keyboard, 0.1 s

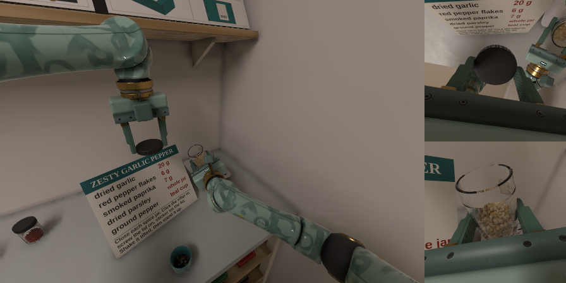R -48 347 499, -39 2 92, 84 -40 36, 60. L -159 192 339, 0 100 1, 87 0 50, 64. Base. Camera 507, 0 48 88, 100 0 0

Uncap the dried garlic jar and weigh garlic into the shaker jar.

R> d10 f1 w17 i2 l4 x10 L> x10
